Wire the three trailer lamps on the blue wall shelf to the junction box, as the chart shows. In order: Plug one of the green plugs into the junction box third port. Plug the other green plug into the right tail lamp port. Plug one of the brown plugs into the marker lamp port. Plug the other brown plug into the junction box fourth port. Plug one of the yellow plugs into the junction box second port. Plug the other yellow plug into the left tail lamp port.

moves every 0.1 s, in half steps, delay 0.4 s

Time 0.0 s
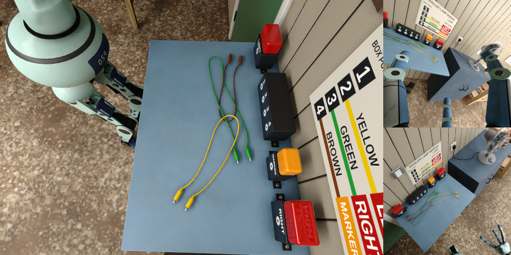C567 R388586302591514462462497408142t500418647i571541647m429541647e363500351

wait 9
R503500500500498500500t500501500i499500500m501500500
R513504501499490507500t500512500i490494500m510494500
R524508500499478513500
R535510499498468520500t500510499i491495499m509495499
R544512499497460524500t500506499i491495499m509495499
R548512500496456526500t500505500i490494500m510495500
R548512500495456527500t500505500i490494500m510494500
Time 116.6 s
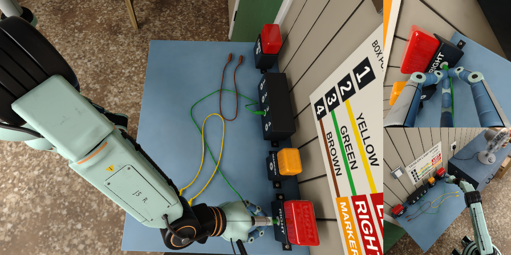C567 R548643248586551500449586500003t500493643i510504645m490504645e446551290

R514502505
R514502502
hold
hold
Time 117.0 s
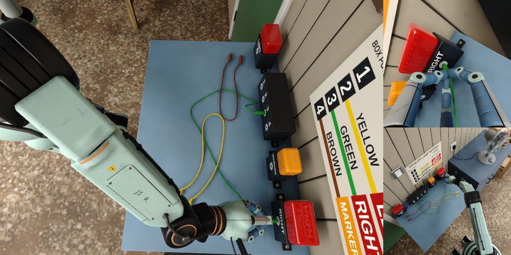C567 R548644249586551500449586500002t500493643i509505644m490503645e447552290

hold
R514500502
R516500503
R519500503
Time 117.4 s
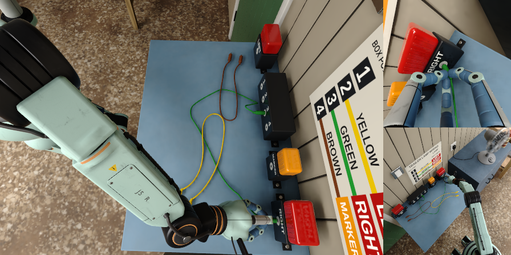C567 R549644249586552500448586500003t500494643i509505644m489504645e447553290

R519500503
hold
hold
R513500503
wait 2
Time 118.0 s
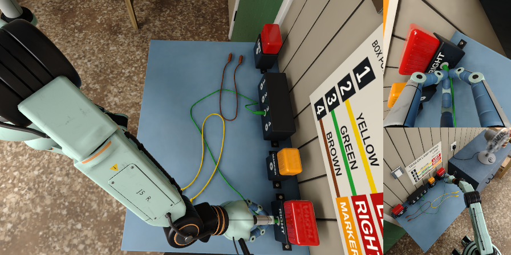C567 R549644249586552500448586500003t500494643i509506644m489504645e447553291

R514502505
R517502505
Rm509497496
R520502504
hold
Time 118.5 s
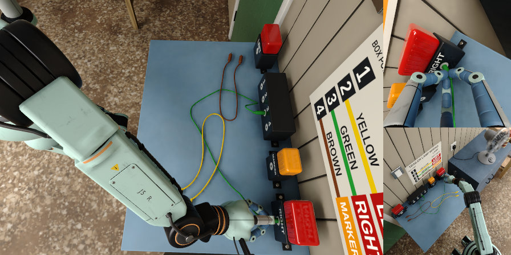C567 R550644249586552500448586500003t500494643i509506644m489504645e447553291

hold
R513502503
R509502502
R504502501
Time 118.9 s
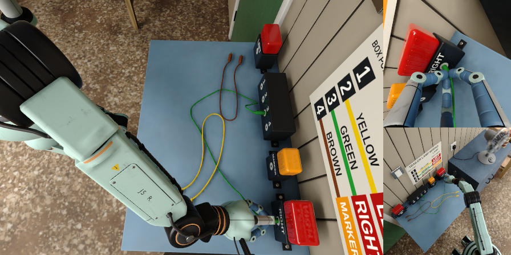C567 R550644249586552500448586500003t500494643i509506644m490504644e447553291

R501500501
hold
R503500503
hold
hold
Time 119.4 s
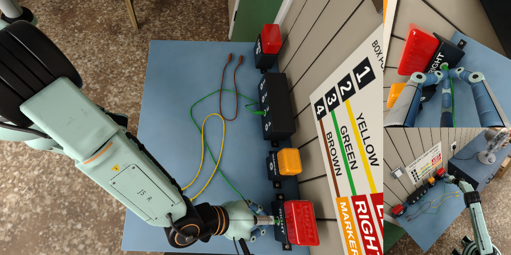C567 R549645249586551500449586500002t500494643i509505644m490504644e447553291

R501500501i492497496
R499500501t500502499
R497500500
Ri492496496
R500500500
R501500501t500501500
Rt500497501i497499498m504501498
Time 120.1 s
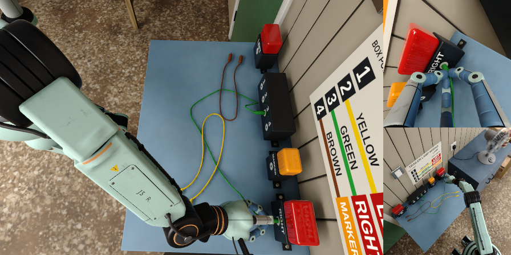C567 R549644249586551500449586500002t500493643i509505644m490503645e447553290

Rt500489503i505504501m496505501
Rt500484503i511507502m490509502
Rt500487502i511508502m489509502
Rm492505501
Ri503502500
Ri501500500m499500500
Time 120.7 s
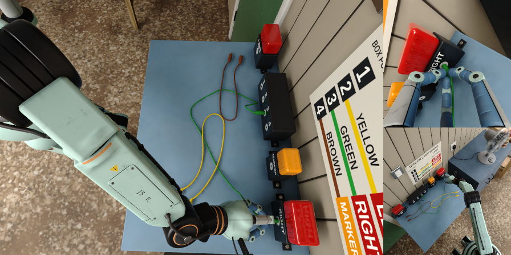C567 R549644249586551500449586500010t500486645i512506645m489505645e447553290

hold
R496498499
R493496499
hold
hold
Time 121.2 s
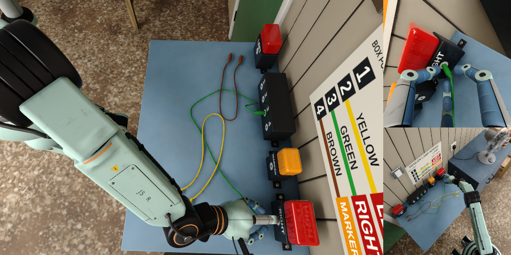C567 R549645249586551501449586500032t500476647i521512646m479512646e447553290

hold
R503506500t500502499i498499499m503499499
R506510500t500507498i492496497m508495497
R504508501t500504500i497498500m504498500
Rt500503501i498499501m502499501
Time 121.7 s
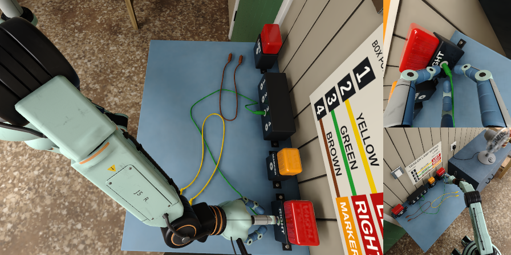C567 R548644249586551500449586500032t500476647i521512646m479512646e446552290

Rt500502501i499500502m501499502
Rt500504501i498499501m503498501
Rt500504500i497498500m504498500
Rt500505500i496497500m505497500
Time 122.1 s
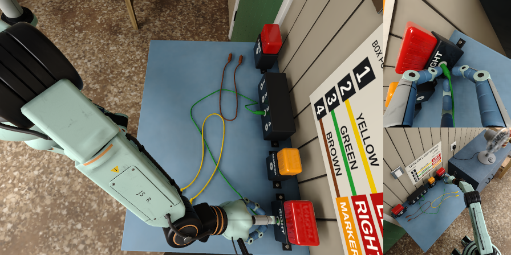C567 R549645249586551501449586500021t500481645i516509645m484509645e447553290

Rt500505500i496497500m505497500
Rt500505500i496498500m505497500
Rt500499500i496498500m505497500
Rt500505498i495497498m506497497
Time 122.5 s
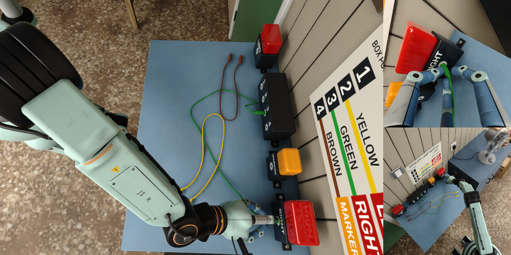C567 R549645249586551501449586500016t500485647i515509647m486508647e447553290

Rt500508497i492495496m509495495
R503500500t500509496i491495495m509495494
R507500501t500507497i492496496m508496495
R510502501
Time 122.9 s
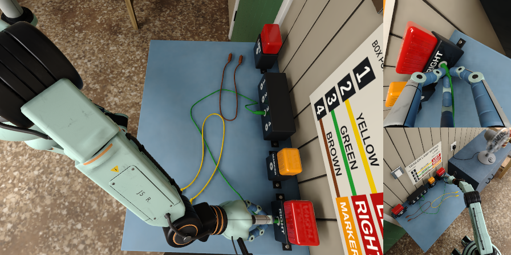C567 R549645249586551501449586500009t500487647i511506647m490505648e447553290

R513502503
R517502505
R520502504
R522502506
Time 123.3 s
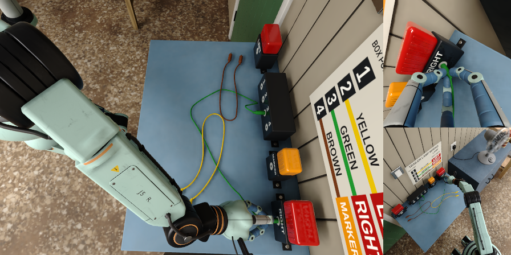C567 R549645249586551500449586500006t500490646i511507647m491506647e447553290

hold
hold
hold
R513502503
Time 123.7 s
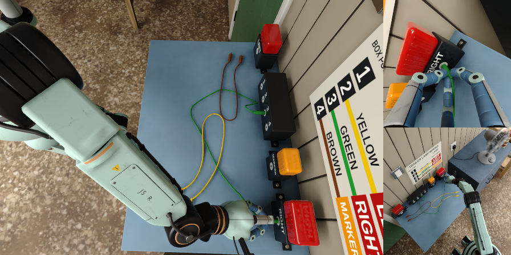C567 R550645249586551500449586500006t500492646i511509647m491508647e447554291

R509502502
R504502501
R500502500t500503499i494494497m506495497
R500502500t500501499i498499499m502499499
Rt500500499i501502500m499502500
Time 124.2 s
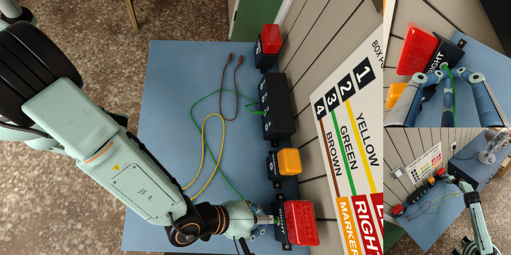C567 R550645249586552500448586500007t500492646i511509647m491508646e447554291

Rt500498499i503503500m497503500
Rt500496500i504503500m496503500
Rt500485501i511505500m489505500
Rt500485501i507502500m491503500
Rt500491500i504500500
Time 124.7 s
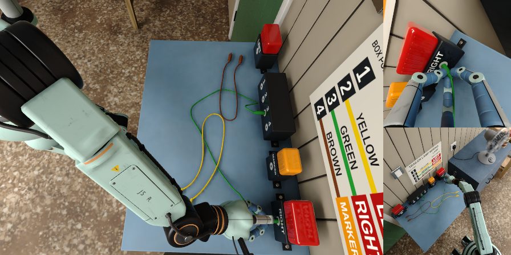C567 R549645249586551500449586500008t500491646i512509647m490508647e447553290

Rt500498500
Rt500501500
R497496500
R486486501
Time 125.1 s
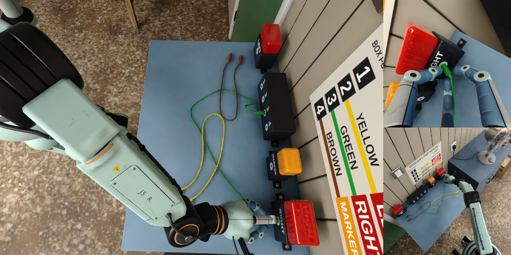C567 R549645249586551501449586500029t500478647i520513647m482512647e447554290

R473474503t500501500i499499500m500499500
R465462512501498501500t500505498i493496497m506496497
R465456525502496504500t500503500i498498500m502498500
R466456550503490505500t500505498i493495497m507496497
